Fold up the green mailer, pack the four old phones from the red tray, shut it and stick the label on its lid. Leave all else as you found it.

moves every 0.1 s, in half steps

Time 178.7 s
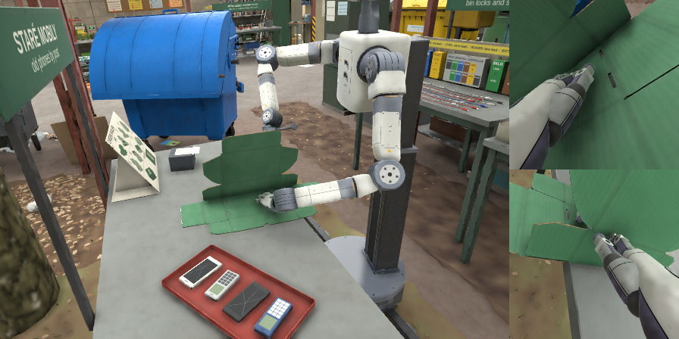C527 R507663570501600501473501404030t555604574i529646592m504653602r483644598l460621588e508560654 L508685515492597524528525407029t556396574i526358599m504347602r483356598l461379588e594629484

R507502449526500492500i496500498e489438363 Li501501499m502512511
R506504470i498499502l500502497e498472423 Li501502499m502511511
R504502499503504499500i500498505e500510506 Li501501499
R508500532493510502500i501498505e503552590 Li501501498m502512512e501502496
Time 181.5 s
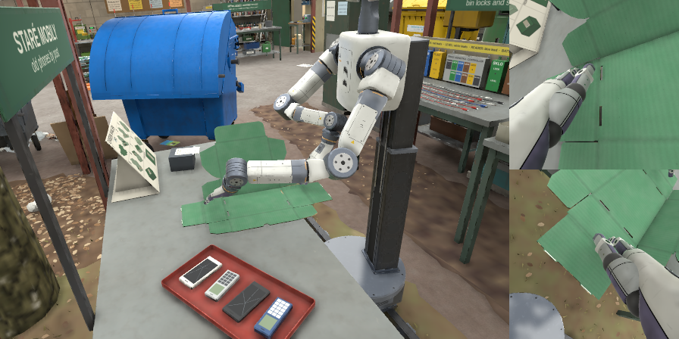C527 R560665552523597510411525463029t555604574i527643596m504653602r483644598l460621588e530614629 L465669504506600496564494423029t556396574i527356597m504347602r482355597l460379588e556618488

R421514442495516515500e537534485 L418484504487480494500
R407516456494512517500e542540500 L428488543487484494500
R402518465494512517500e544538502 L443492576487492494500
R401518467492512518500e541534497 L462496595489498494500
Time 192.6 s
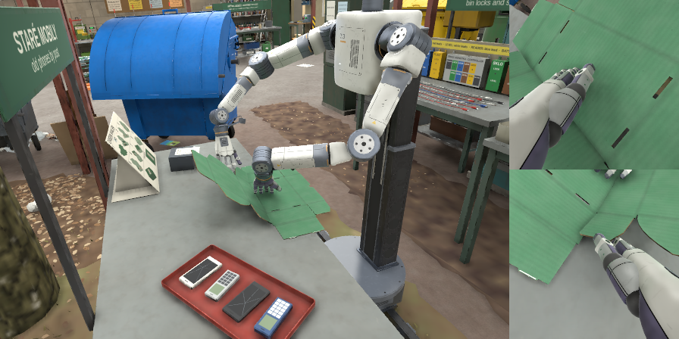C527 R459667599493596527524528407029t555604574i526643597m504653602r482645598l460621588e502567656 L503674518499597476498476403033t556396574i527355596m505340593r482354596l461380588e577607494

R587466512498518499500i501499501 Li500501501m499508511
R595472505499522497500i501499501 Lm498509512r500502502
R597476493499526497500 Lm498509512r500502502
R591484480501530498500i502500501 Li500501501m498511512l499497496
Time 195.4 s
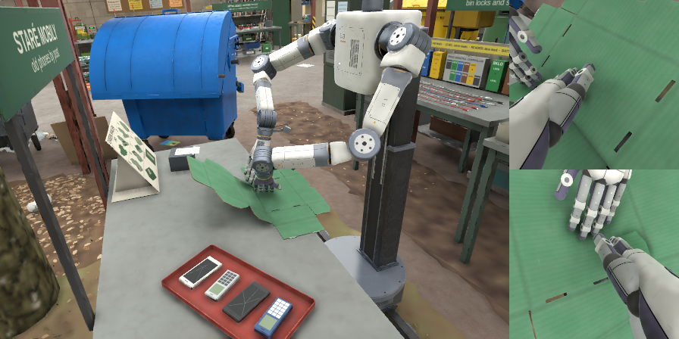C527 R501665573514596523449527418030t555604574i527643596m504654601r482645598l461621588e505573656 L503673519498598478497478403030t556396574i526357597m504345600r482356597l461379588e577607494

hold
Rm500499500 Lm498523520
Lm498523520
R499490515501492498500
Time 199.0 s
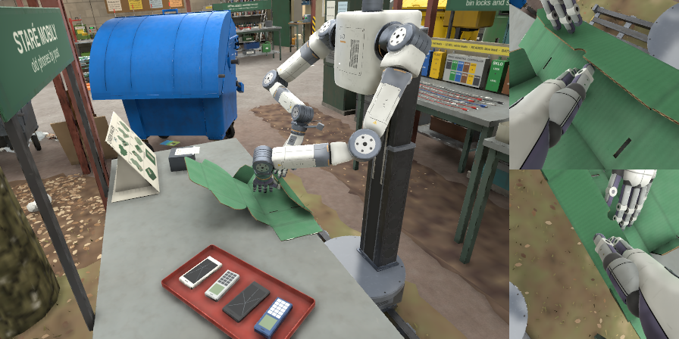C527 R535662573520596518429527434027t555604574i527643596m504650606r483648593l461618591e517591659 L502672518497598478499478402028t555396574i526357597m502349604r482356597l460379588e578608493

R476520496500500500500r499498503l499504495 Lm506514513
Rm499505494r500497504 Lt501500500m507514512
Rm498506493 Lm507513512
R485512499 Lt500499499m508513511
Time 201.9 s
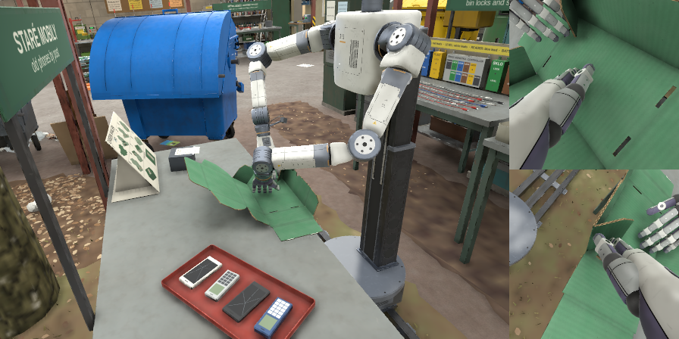C527 R505666590493596526526527407029t555604574i526642598m504654601r482645597l460621588e501559660 L502673518498598478500478402029t555396574i526357597m505346602r482356597l461380589e578608493

R517508470500466500500i500501500
R517508482500472500500i501502497
Ri502502498
Ri502501499
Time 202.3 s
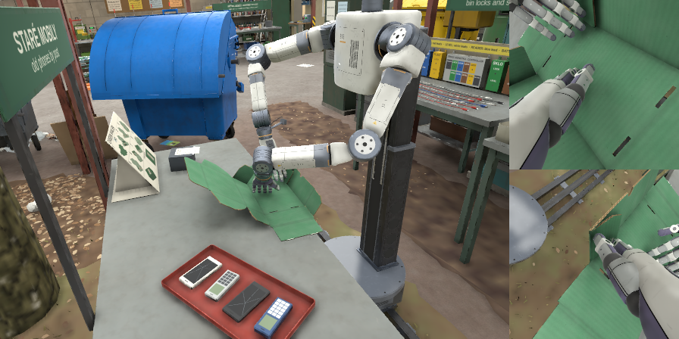C527 R508667585488596525543528414030t555604574i526644597m504654602r483645597l460621588e499560654 L502673518498598478500478402029t555396574i526357597m505346602r482356597l461380589e578608493

Ri502502498
hold
Ri502501498
R492498506500508500500 Lm506511511
R480494514500524500500
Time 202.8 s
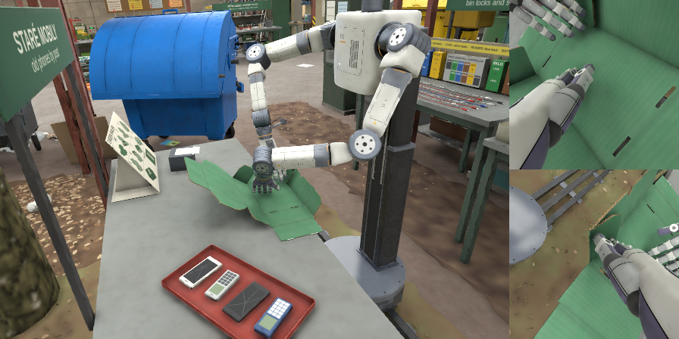C527 R508667585489596525541527413030t555604574i527643597m504654602r483645597l460621588e499560655 L502673518498598478500478402029t555396574i526357597m505346602r482356597l461380589e578608493

R479490531500536500500i501501498
R490488547500538500500i501502496 Lm505512511
R506484563500538500500i500503496
R522478579500538500500
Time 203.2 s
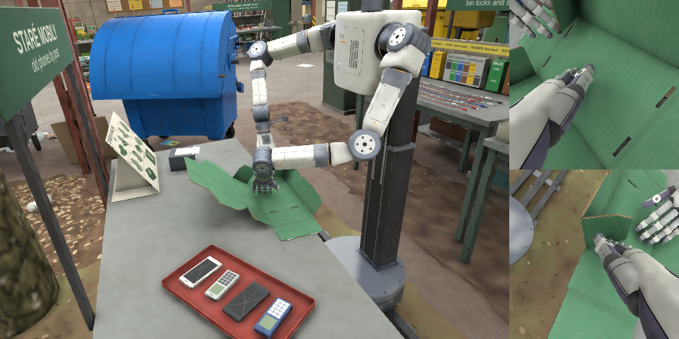C527 R506664595496596527516527405029t555604574i528642599m504654602r483645597l460621588e503558667 L502673518498598478500478402029t555396574i526357597m504347602r482356597l461380589e578608493

R534482587500540500500i499502497l500499500
R542494588500540500500 Lm505512511
R544508582500538500500l500502497
R543514580501538498500 Lm506512512
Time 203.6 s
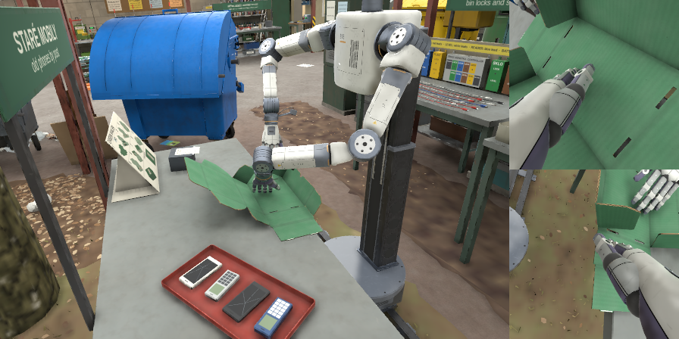C527 R513662611502596527491527404029t555604574i527642599m504654602r483645597l461618591e517558687 L502673518498598478500478402029t555396574i526357597m504348602r482356597l461380589e578608493

R531512559501530498500 Lm506513512
R516508529502516501500 Lm506512512
R503504505l499503496 L509520497m506511511
Lm506511511
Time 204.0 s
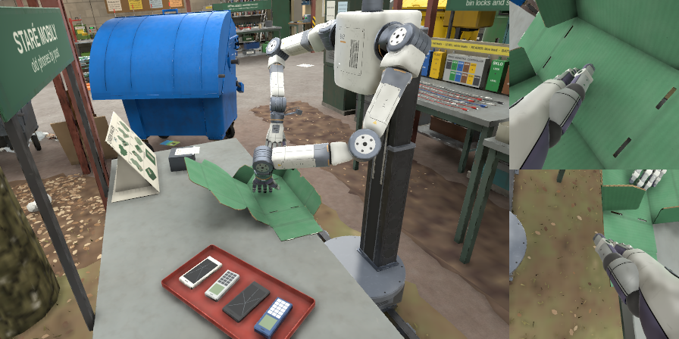C527 R519664621507596526474527407029t555604574i526642599m504654602r483645597l461620589e524559694 L502673518498598478500478402029t555396574i526357597m504347603r482356597l461380588e578608493

Lm506511511
R509502505500508500500 Lm506511511
R528502516500524500500
R545504522498536499500
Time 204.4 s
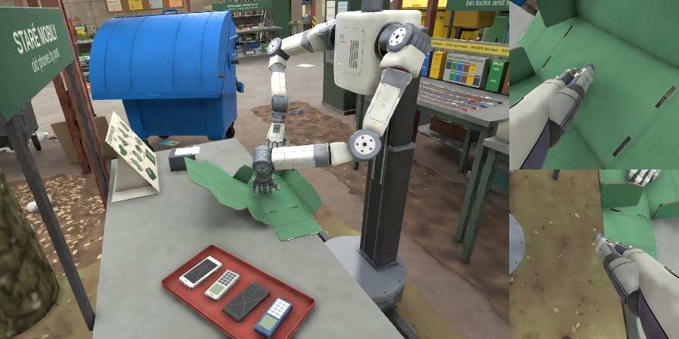C527 R522664622509596526467528410029t555604574i526642599m504654602r483645597l461620588e527559696 L502673518498598478500478402029t555396574i526357597m504347602r482356597l461380588e578608493

R550506521498540499500
R547516516498538499500 Lm507511511
R540530512497538501500
R528556503497536503500e511544491
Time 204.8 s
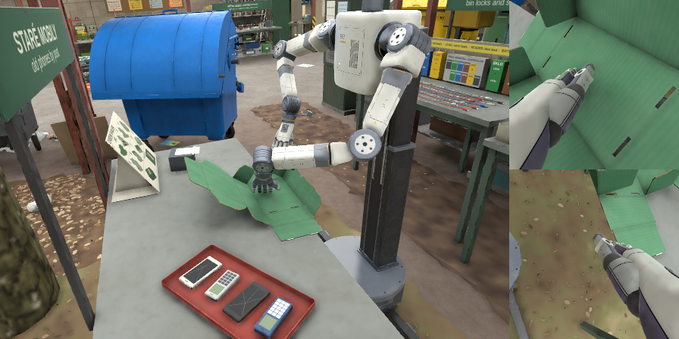C527 R532668626515597521443526422029t555604574i526642599m504654602r483645597l461620588e534563700 L502673518498598478500478402029t555396574i526357597m504347602r482356597l461379588e578608493

R511582491494530506500e503564473
R484574478492520506500e493560466
R453538471494510504500
R444492479496502505500
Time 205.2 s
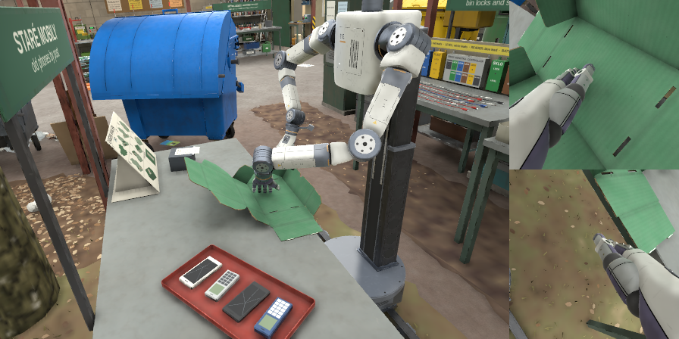C527 R530681622515598514430520431029t555604574i526642599m504654602r483645597l461620588e533574695 L502673518498597478500478402029t555396574i526357597m504347602r482356597l461379588e578608493

R460454495493498508500
R467430504490490509500r499500500
R463420504494474504500
R453418497501464498500 Lm506511510
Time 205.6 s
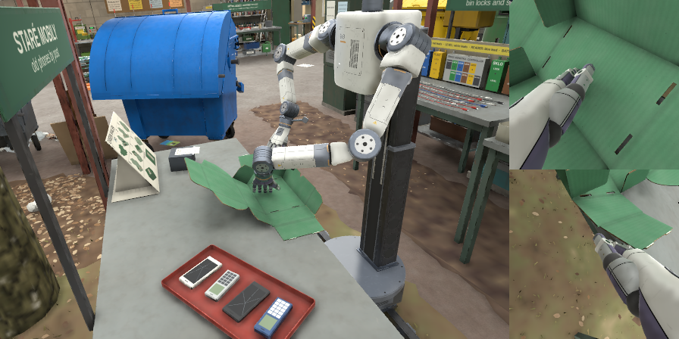C527 R523670622509599511433514427028t555604574i526642599m505653603r483645597l461620588e533564699 L502673518498598478500478402029t555396574i526357597m505346602r482356597l461379588e578608493

R448420485503462497500m500501499
R452426473505462497500m500501498 Lm505512511
R459434465506460496500i500501498 Lm504512512
R463442458506460496500i500503496e451462471
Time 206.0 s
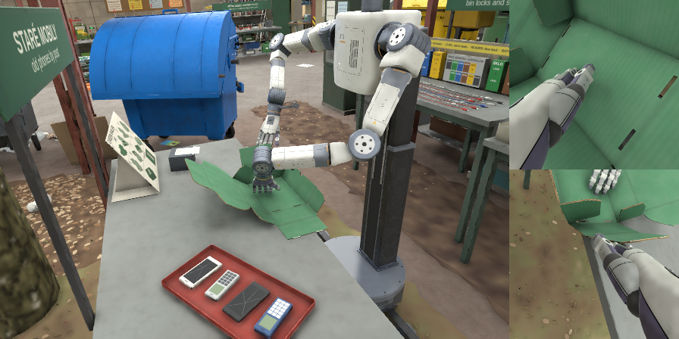C527 R513654618507598516456517412028t555604574i526641600m504653602r482645598l460621588e528554698 L502673518498597478500478403030t555396574i526357597m506345600r482356597l461379588e578608493

R463446452505460497500i501503495m500500501e446468461 Lm503513513
R469452443505460497500i501504494m500500501
R474460432507462498500i501505493
R481472426507464498500i501505493 Lm503514514
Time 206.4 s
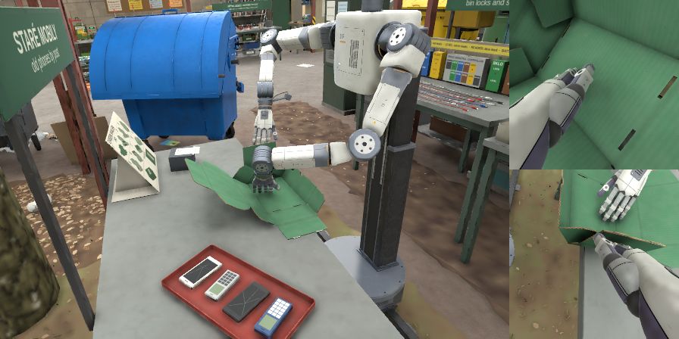C527 R506642606502597522488523403028t555604574i526641600m504653603r482645598l460621588e516548688 L502673518498597478500478403030t555396574i526357597m506345600r482356597l461379588e578608493

R488488424504470499500i501504493 Lm502514514
R492498423504474499500i500501498m500500499
R496504423506478500500i500500499
R498506438504484499500i500501498m500502497 Lm502515514
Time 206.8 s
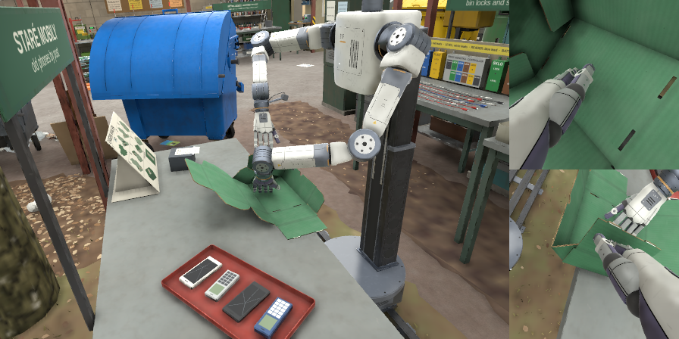C527 R504641590498596527507527404027t555604574i526641600m505650605r482645598l460621588e504549672 L502673518498597478499478403030t555396574i526357597m505346601r482356597l461379588e578608493

R498504468i500500499
R491500514m500505495e503490509 Lm502515515
R481494561i500500499
R474496590i501504495
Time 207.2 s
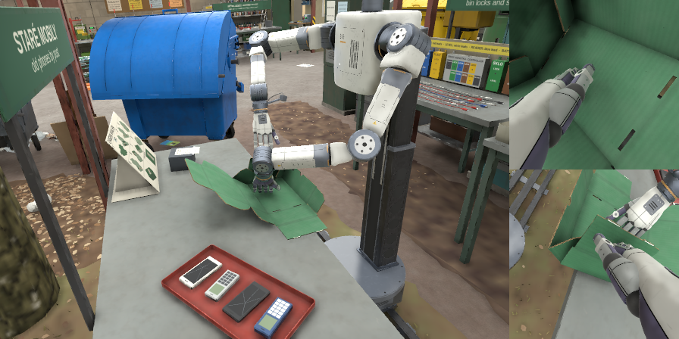C527 R502640591497596527510527404028t555604574i526638603m505655600r482645598l460621588e504547672 L502673518498598478499478402030t555396574i526357597m505346601r482356597l461379588e578608493

R471506598500500500500
R470520595
R471534592i500504495e538496549
R471536592m500499501
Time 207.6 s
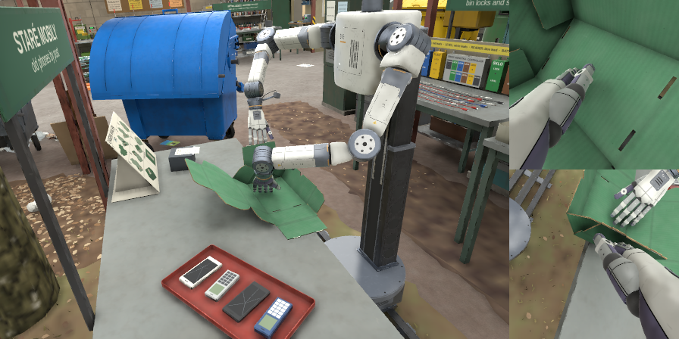C527 R497643609497596527510527404029t555604574i527640601m504655600r482645598l460621588e514546686 L502673518498598478499478402029t555396574i526357597m505346602r482356597l460379588e578608493

R471530592l500499501
R473510592m500499501l500502497 Lm502514513
R471484592m500499501
R476476570
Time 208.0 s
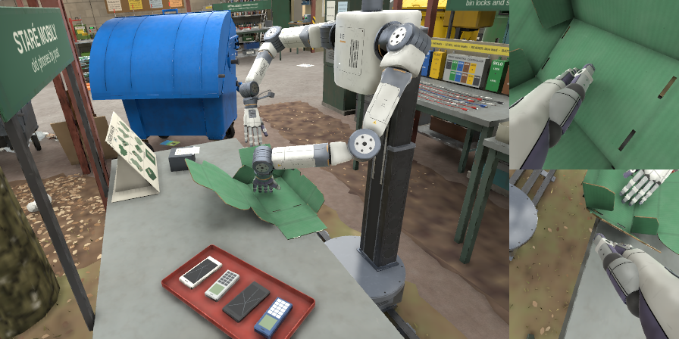C527 R491646631497596527510527404028t555604574i526640601m504654602r482645598l461620589e523545696 L502673518498598478499478402029t555396574i526357597m505346602r482356597l460379588e578607493

R487486533 Lm502515514
hold
hold
hold
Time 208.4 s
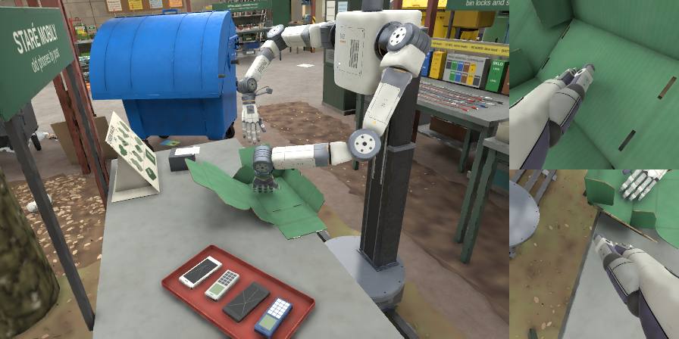C527 R490644636497596527510527404028t555604574i526640601m504653602r482645598l461621588e526544699 L502673518498598478499478402029t555396574i526357597m504346602r482356597l460379588e578607493

hold
Lm502515514
Rt511492504i500498501m500498502
Rt523467521i498487512m500488511r501495506l500502497
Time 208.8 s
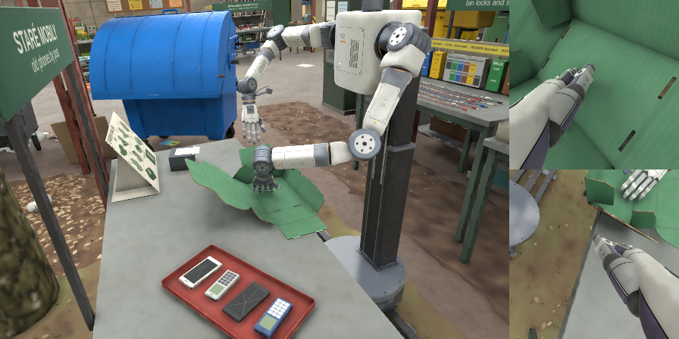C527 R490644636497596527510527404029t557603575i526640602m504653602r482645598l461621588e526544698 L502673518498598478499478402029t555396574i526357597m504347602r482356597l460379588e578607493

Rt514437538i496478517m500473518r503485514l503497503
Rt480414546i496471518m500465519r504472520l506493507
Rt442413531m500469512r504475516l509486512
Rt450443513i498487506m500479506r503479509l507490508
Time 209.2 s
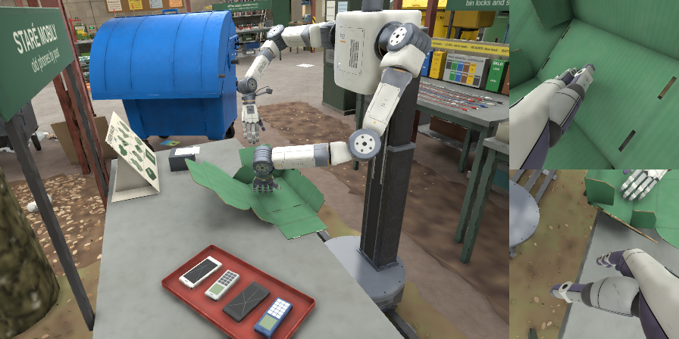C527 R490644636497596527510527404071t563532619i522614621m504622622r486624615l466614595e526544698 L502673518498598478499478402029t555396574i526357597m504347602r482356597l460379588e578607493

Rt465470499r501488504l505493505
Rt487489497r500492502
R497498495498498499500t493505500i500492502m500492500r500491501l501495503
R496478469492496499500t497514501i500485502m500487500r500487501l501491505
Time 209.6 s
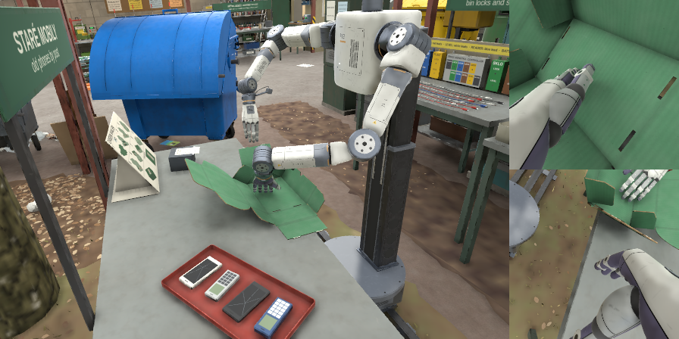C527 R490643635497596527511527404096t516490624i521604625m504605626r487606621l472604603e526544698 L502673518498598478499478402029t555396574i526357597m504347602r482356597l460379588e578607493

R493456441486494497500t499515501i500486501r500487500
R491448419484492497500t499511500i500490500m499489500r500488500l501493503e475488481
R496456412484492497500t500510499i500492499m499489499r500488500l501490503
R503474404488496498500t500504500i500491500m500488500r500488500l500491502
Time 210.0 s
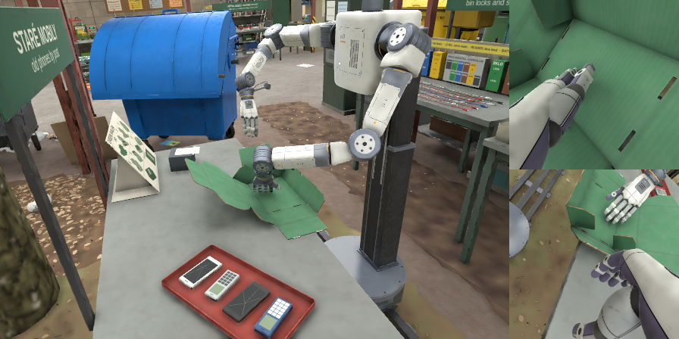C527 R489634620497599516516516403067t515507625i521588626m504590625r487589622l473593608e521543695 L502673518498598478499478402029t555396574i526357597m504347602r482356597l460379588e578608493

R510492400t500505500i500497500m500495500r500495500l500491501
R514502395t500504500i500496500m500495500r500496500l500494501
R517508394t500505500i500499500m500500499l500497500e441502430
R519512394500502500500t501515498i500492499m500496499e442500421
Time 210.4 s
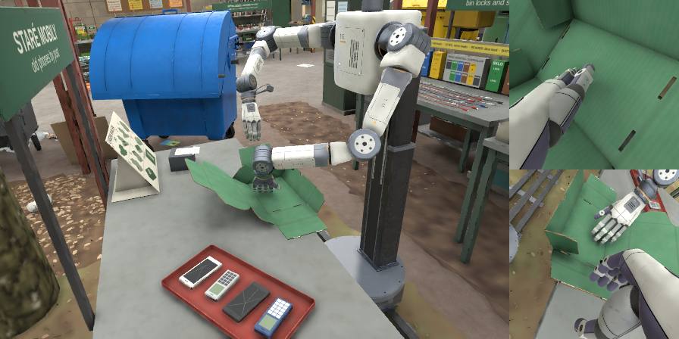C527 R493633598498599514517514402054t515513624i521582626m504582625r487582622l473583609e510544682 L502673518498598478499478402029t555396574i526357597m504347602r482356597l460379588e578608493

R522516398500504500500t500505500i500497500m500498500 L508514496
R528522400502506501500t501514498i500491499m500494500 L507486504
R529526402502508501500t499492501i500503500m500500501 L510460508
R531526403502510501500 L523462474488492498500m502511510
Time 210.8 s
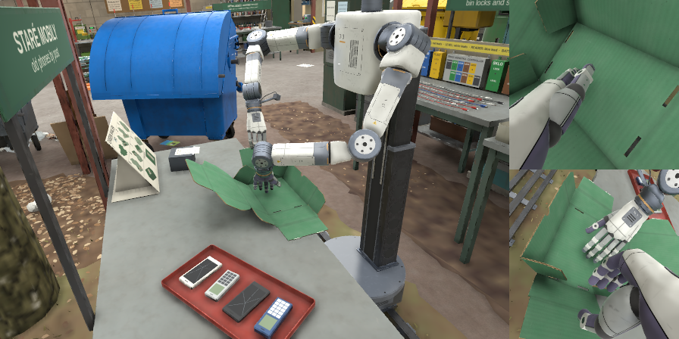C527 R498638577498599516513516402038t516524624i521575625m504578625r487581622l472583609e500547664 L503669519499597475498475403023t555396574i526357597m506358613r482356597l460379588e578608492

R534530404502512501500t499490501e472526408 L539480433494482500500m500498499
R535540408502512501500e479532406 L550494409498476499500m499491492
R531552415504512501500 L551494405498476499500m498490490
R522568436506510502500 L550494407498476499500m498492492
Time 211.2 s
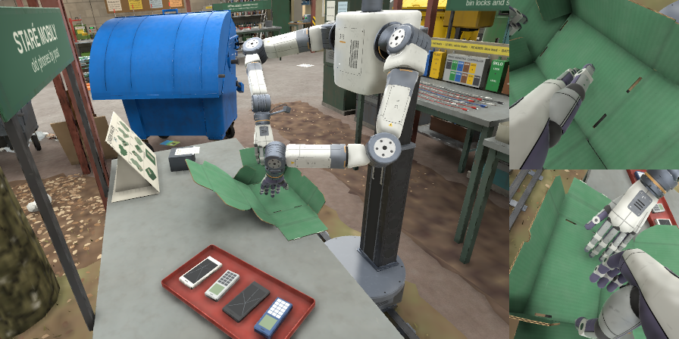C527 R505644560499598518506518402052t515514625i521580625m504580626r487581622l472583609e496554644 L512666506503596473511473404025t555396574i526357597m506355610r482356597l460379588e590608482

R515580456506510500500 L549496411500476500500m499494493e563494462
R511588472506510500500 L549496411500476500500m500496496l500501500
R508588484504508499500 L549494411500476500500
R504576499504504501500 L550494409498476499500l500501500
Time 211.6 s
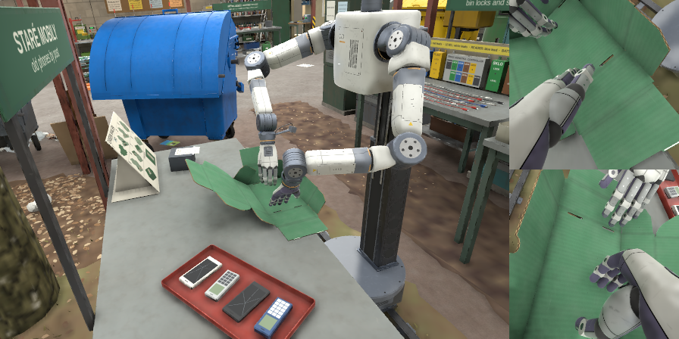C527 R508664551501597523498523403052t515514625i521581625m504580626r487581622l472583609e498567632 L524664484508596474530473409029t555396574i526357597m504347602r482356597l461381590e604605474

R502558513 L545496410498476499500l499496495
R501532515502502501500 L534498412501478498500
L514500416501482498500
Ri501501501 L467506430500494500500
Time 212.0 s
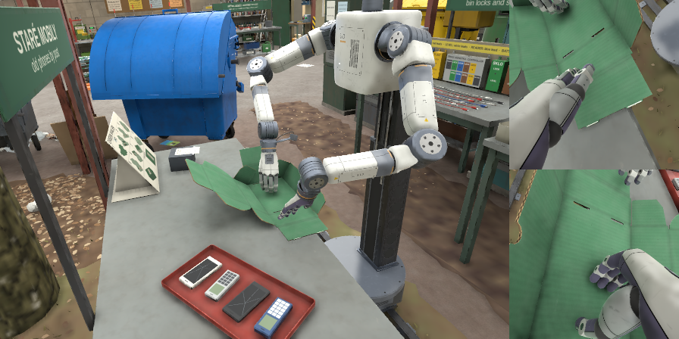C527 R509670551501597523497523403051t515514625i520580625m504580625r487581622l472583609e500571632 L531664468512596475543473414029t555396574i526357597m504347602r482356597l461380589e611601468

L425510447500504500500
Ri501500501 L403512463498510499500
L400512471498512499500
Rm500501500 L410510474500512500500
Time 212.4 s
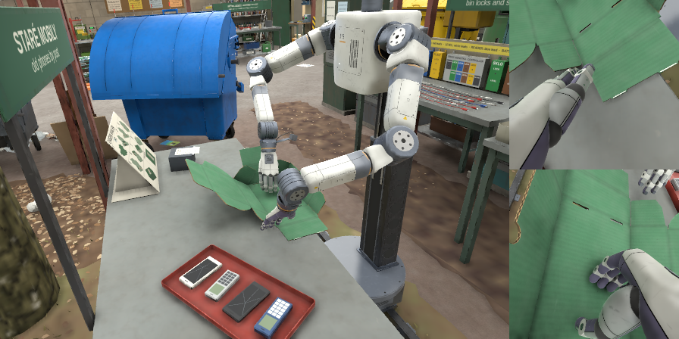C527 R508670551501597522496522403051t515514625i521580625m504580625r487581622l472583609e500571632 L514666456512596475539472412029t555396574i526357597m504347602r482356597l461380589e589598471

L421508478500512500500
Ri501501501 L436508483497510501500
L465506490
L491504497
